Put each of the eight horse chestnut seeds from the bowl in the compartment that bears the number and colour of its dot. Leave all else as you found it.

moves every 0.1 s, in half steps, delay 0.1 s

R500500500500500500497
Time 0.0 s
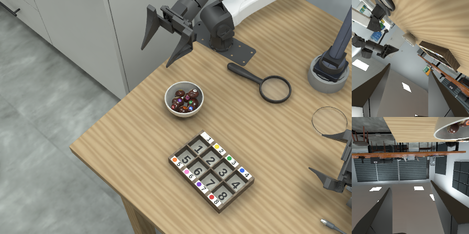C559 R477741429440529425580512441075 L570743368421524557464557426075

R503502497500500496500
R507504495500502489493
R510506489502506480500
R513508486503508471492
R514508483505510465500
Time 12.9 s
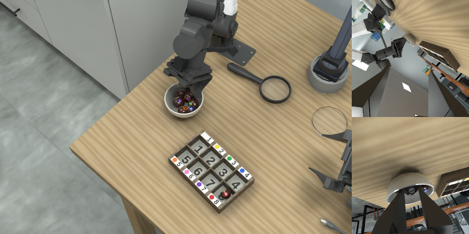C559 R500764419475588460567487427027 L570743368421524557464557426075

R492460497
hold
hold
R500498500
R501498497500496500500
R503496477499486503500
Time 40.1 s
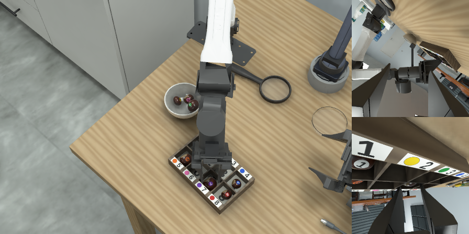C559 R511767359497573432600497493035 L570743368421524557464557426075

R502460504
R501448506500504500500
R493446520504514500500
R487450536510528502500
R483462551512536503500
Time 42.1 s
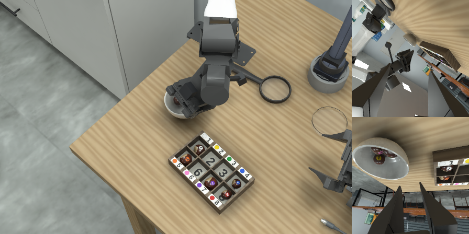C559 R496755403446583488552521417035 L570743368421524557464557426075

R483510557513536505500
R484506548511530504500
R489504531507520501500
hold
hold
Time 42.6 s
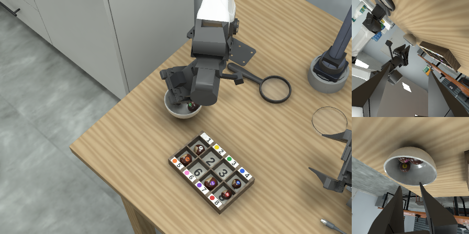C559 R492757414444582509528530409035 L570743368421524557464557426075

hold
R494522507
R490546513
R489556516
R488556514
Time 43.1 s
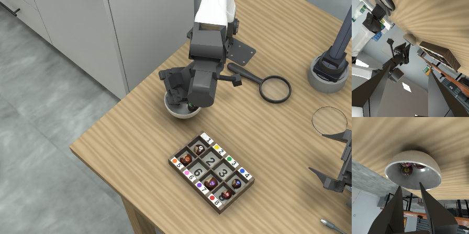C559 R491761416444582510527530409035 L570743368421524557464557426075

R490544513
R491534510
R494518507
hold
R499506503500500500497
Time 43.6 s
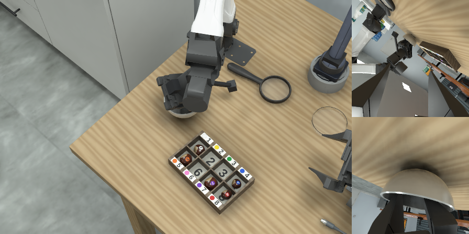C559 R489770418444582510527530409035 L570743368421524557464557426075

hold
R499504503502500499497
hold
R499502503502500499497
hold
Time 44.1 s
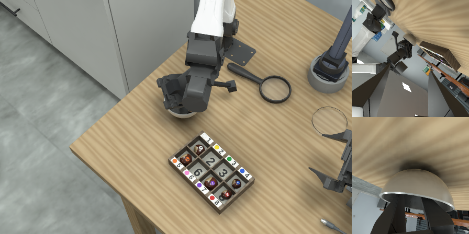C559 R489770418444582510527530409029 L570743368421524557464557426075

R501502502502500499497
hold
R501500502500500500497
R503492501
R506478499
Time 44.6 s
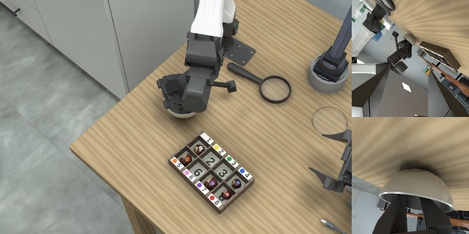C559 R489770418444582510527530408025 L570743368421524557464557426075

R508460494
R513444490
R516436487
R516438487
R509456492
